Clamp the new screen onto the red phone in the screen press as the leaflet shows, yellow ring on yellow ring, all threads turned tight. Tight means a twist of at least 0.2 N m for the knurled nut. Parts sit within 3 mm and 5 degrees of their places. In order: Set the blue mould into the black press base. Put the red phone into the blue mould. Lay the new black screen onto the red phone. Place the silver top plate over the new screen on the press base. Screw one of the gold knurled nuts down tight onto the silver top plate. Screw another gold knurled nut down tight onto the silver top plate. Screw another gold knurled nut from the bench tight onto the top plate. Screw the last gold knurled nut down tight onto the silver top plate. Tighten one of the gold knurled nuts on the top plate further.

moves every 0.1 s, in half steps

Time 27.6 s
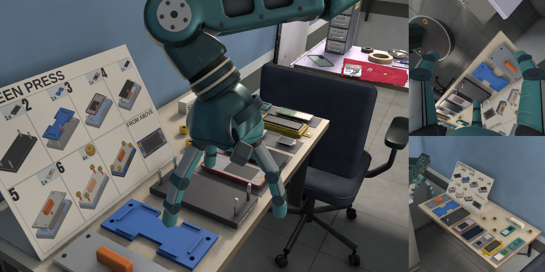C529 R508584365500600500407500536148t500416653i573542653m427542653e553506384

hold
B505500501
B518500505
B533500509
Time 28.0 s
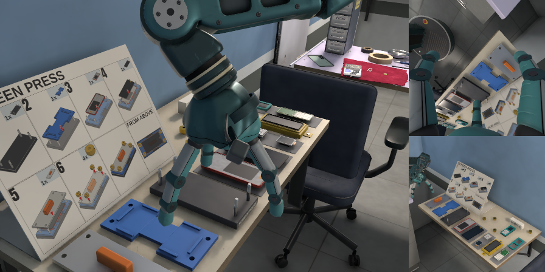C529 R506583365500600500406499535148t500416653i573542653m427542653e551506385

B540500511
B536500510
B521500507
hold
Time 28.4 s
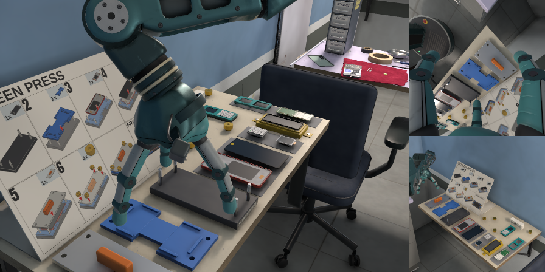C529 R491586367501600500406501533148t500416653i573542653m427542653e538506387

hold
hold
hold
hold
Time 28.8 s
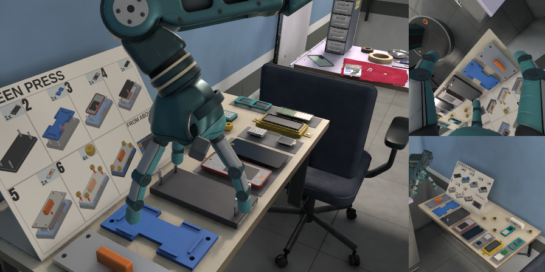C529 R496583365500600500406499533148t500416653i573542653m427542653e538506386

hold
hold
hold
hold
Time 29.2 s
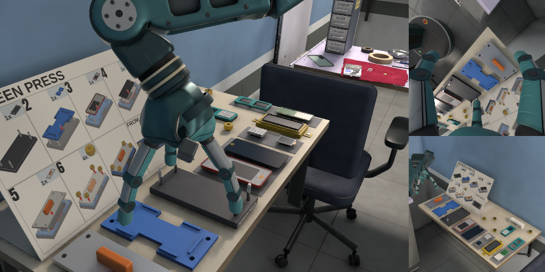C529 R494584366500600500406500533148t500416653i573542653m427542653e538506387

hold
hold
R490508507502504501500
R483516516503514503500
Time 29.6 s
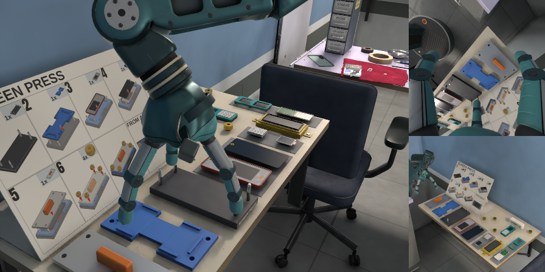C529 R493585367500600501406499535148t500416653i573542653m427542653e538507387

R476526526506528508500
R468534541509542511500
R462544554509554511500e509562536
R459552565509564513500e509580542
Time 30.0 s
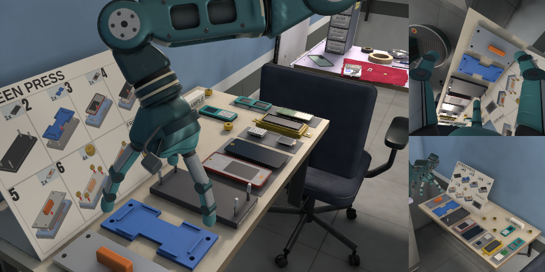C529 R486593376494599508423490563148t500416653i573542653m427542653e539515392

R461556572509574513500e517586544
R471558575505582512500
R483556576502586509500
R494550573498588508500
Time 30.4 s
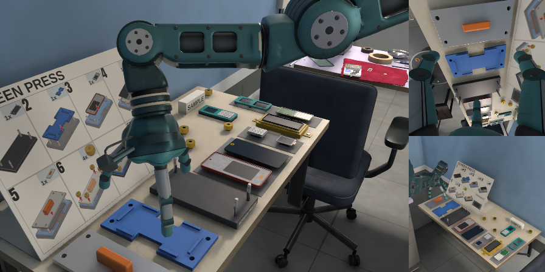C529 R481603390494599515464484592148t500416653i573542653m427542653e543533402

R502542565492586506500
R511540557489582503500
R514530547485574502500
R515524535485562502500
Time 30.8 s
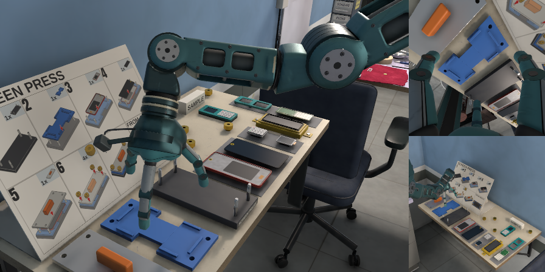C529 R483611402500600508527493596148t500416653i573542653m427542653e553548410

R516516525485550502500
R514510516487538501500
R509506511491526502500
hold
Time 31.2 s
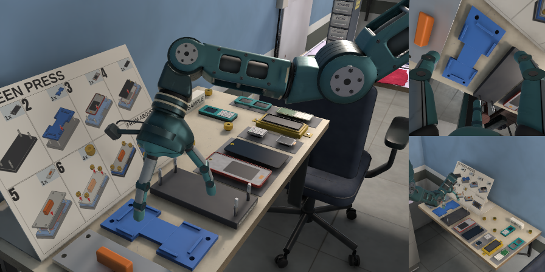C529 R486613405500600500549500587148t500416653i573542653m427542653e560556413

hold
hold
Rt500502499i497498499m503498499
Rt500501499i487492504m513492504
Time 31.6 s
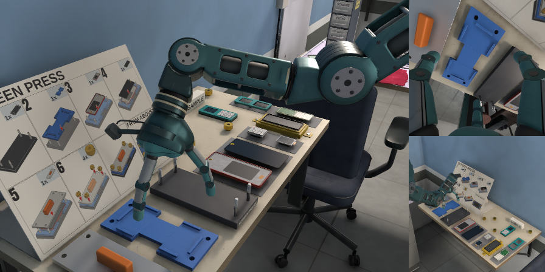C529 R486614405500600500550500587148t500417652i571541653m429541653e560557414

Rt500502499i480489505m520489505
Rt500504500i480489504m520489504
Rt500506501i480489503m520489503
Rt500506501i480489501m520489501
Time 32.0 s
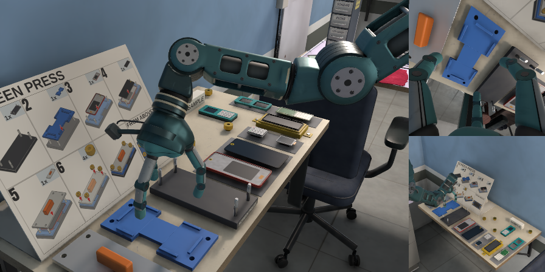C529 R486614405500600500549500587109t500422652i548528658m452528658e560557414

Rt500507500i480489499m520489499
Rt500508500i481489498m519489498
Ri481489496m519489496
Ri483490496m517490496
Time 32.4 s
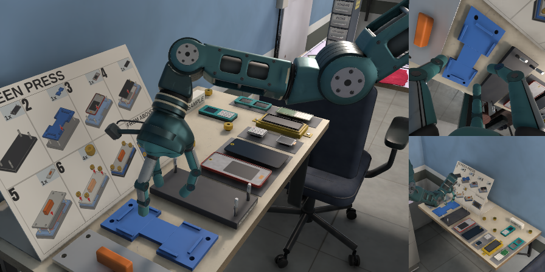C529 R486613405500600500549500587068t500430652i525514655m475514655e560557414

hold
hold
hold
hold
hold
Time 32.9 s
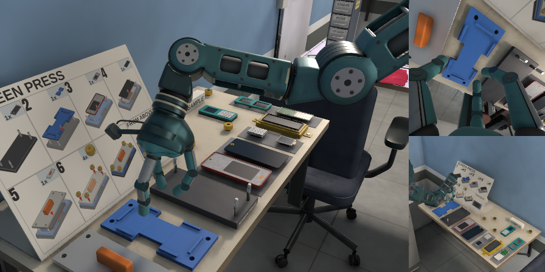C529 R486614405500600500549500587055t500431652i516509653m484509653e560557414

R501534502t500499500
R501568502501502498500
R501582502
R498572499
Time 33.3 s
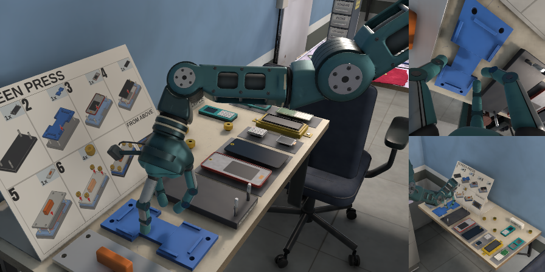C529 R486626406501600500550499586055t500430653i516509653m484509653e559555414

R498550499
R501526498
hold
R501502498
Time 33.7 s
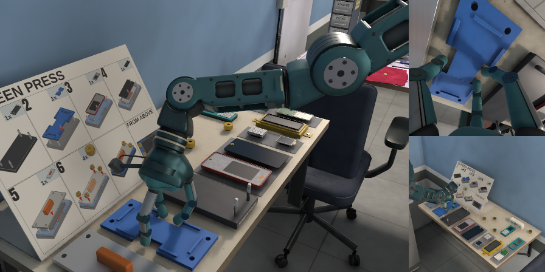C529 R486631406501600500550499587055t500430653i516509653m484509653e557553414

hold
hold
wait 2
Rt500525501i493496500m507496500
hold
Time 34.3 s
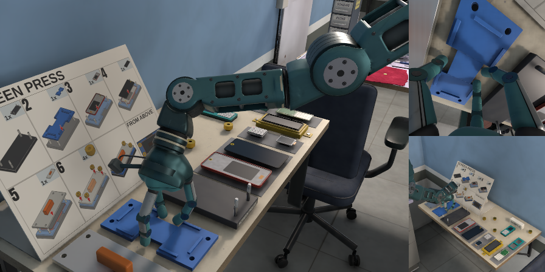C529 R486631405500600500550499586051t500434653i515509653m485509653e557553414

Rt500525500
Rt500525497i493496498m507496498
Rt500525495i491495496m509495496
R502506501t500525495i489494495m511494495
Ri487493493m513492493
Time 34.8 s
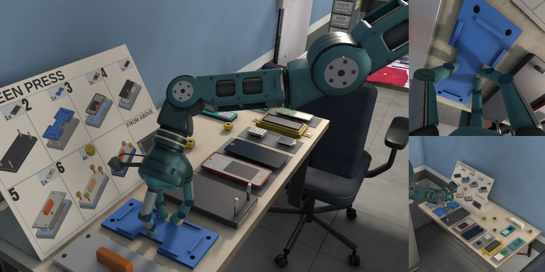C529 R486631405500600500550500586034t500452654i512507654m488507654e557553414

Ri487492492m513492492
hold
hold
R502492501
R502474501
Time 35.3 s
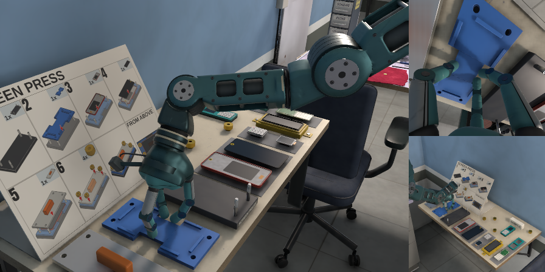C529 R486630406501600500550500586033t500452654i511506654m489506654e557554414

R500446500
R505428504
R525420524
R543426547500502500500
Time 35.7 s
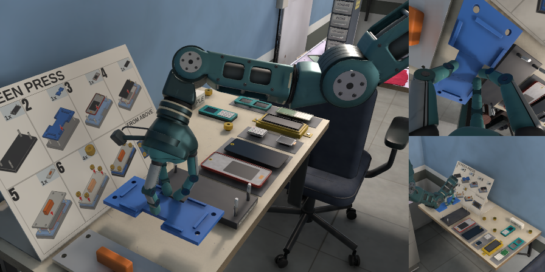C529 R487617407500600500550500587032t500452654i511506654m489506654e562558414

R554456559
R553484556501502498500
R540502542
R524504525
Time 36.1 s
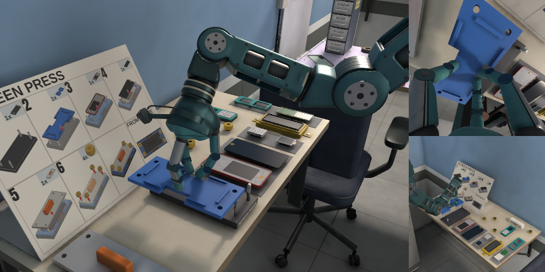C529 R498612419501600500551499586032t500452654i511506654m489506654e570565418

R511504512
hold
R500500500
hold
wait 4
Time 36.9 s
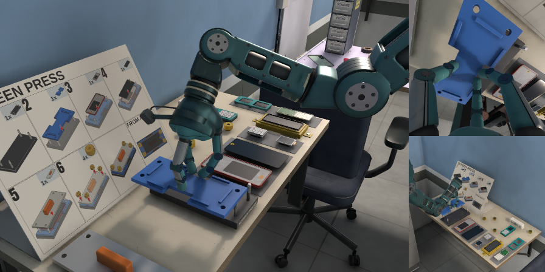C529 R499613419501600501551499586032t500452654i511506654m489506654e571565419

R507498512
R514500525499500502500
R524500540
R530500548498500501500
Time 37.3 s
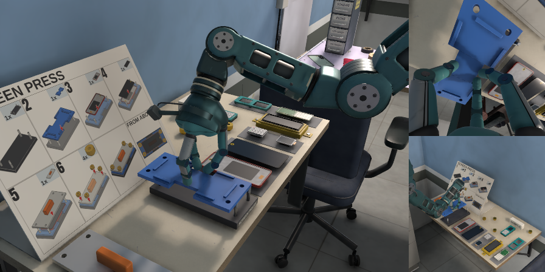C529 R502613425500600500551500586032t500452654i511506654m489506654e573566421

R528500547
R523504538
R514506523
R507506512500502500500
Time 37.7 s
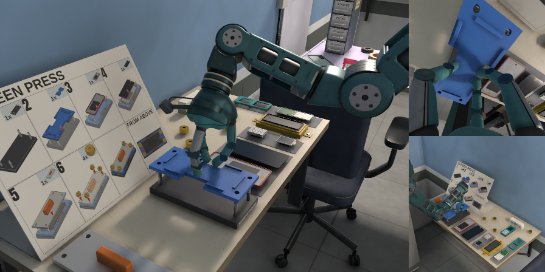C529 R507614432500600500551500586032t500452654i511506654m489506654e576568424

R503508505
R500508500
R501510498
R500510500
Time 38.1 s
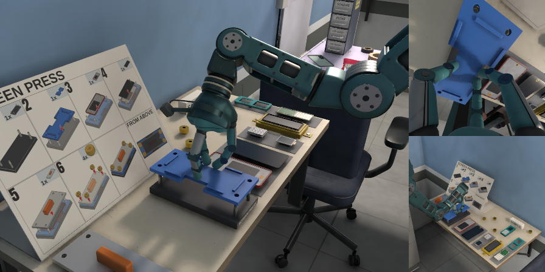C529 R507616432500600500552500585032t500452654i511506654m489506654e577568424

R500516500
R500522500
R500524500
R500520500
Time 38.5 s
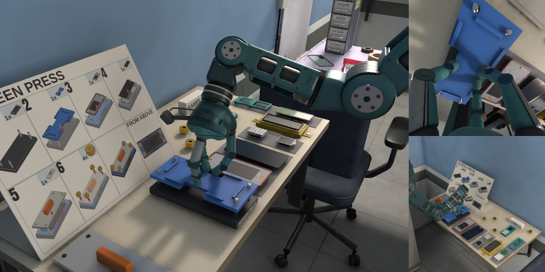C529 R507620432500600500552500585032t500452654i511506654m489506654e577568424

R500512500
R500508500
hold
hold
R501502498
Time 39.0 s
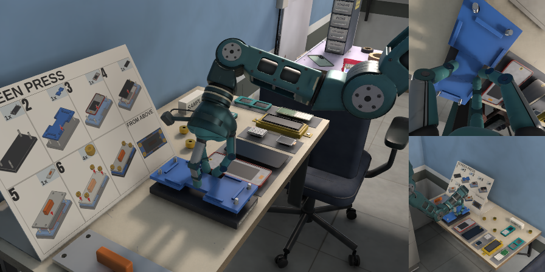C529 R507621432499600499552501586032t500451654i510506653m490506653e577568424

R501496498
hold
R502498501
R502502501
